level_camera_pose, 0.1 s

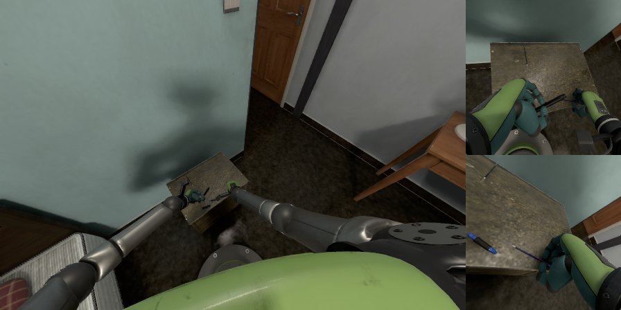R -16 954 400, -1 100 0, -26 -1 97, 2, tips 18 34 106, 19 59 107, 6 43 75, -10 40 66, -21 39 60. L -156 826 316, 76 64 10, 52 -52 -67, 0, tips 18 -37 106, 19 -56 108, 6 -45 62, -10 -43 56, -22 -42 51. Camera 949, 0 81 59, 100 0 0
R496738350499600500474499597002t500500500i500500500m500500500r500500500l500500500 L461707329576564510552448433000t500500500i500500500m500500500r500500500l500500500

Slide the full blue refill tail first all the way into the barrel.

R496739350499600500474500597002t500502500i499499501 Lt501495498i501506496
